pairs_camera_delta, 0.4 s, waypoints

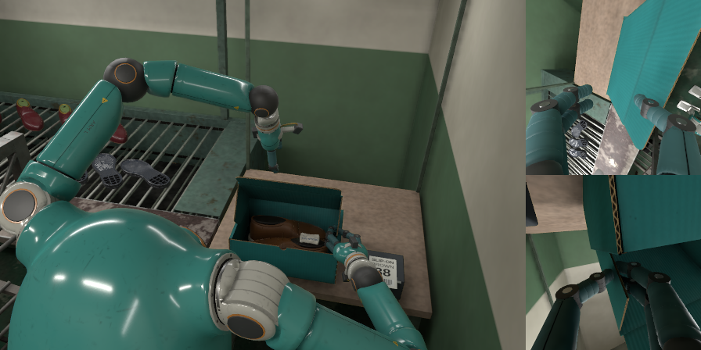R 215 163 1304, -15 -39 91, -99 -1 -16, 0, tips 0 -7 143, 12 8 145, -12 8 146. L 33 -50 1237, 14 50 85, -1 86 -51, 58, tips 0 38 145, 12 -37 147, -12 -37 146. Base. Camera 1756, 1 -84 -55

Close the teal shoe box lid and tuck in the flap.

R: position x=-1 y=+0 z=+0 rotation rx=+0.4 ry=-0.1 rz=+0.0 thumb thumb_x=+0 thumb_y=+10 thumb_z=-4 index index_x=+0 index_y=-9 index_z=-4 middle middle_x=+0 middle_y=-13 middle_z=-8 | L: position x=+43 y=+24 z=-8 rotation rx=+2.2 ry=+2.0 rz=+10.0 grip=+11 thumb thumb_x=+0 thumb_y=+6 thumb_z=+0 index index_x=+0 index_y=-6 index_z=+0 middle middle_x=+0 middle_y=-6 middle_z=+0 | base forward=+0 left=+0 turn_left=+0.0
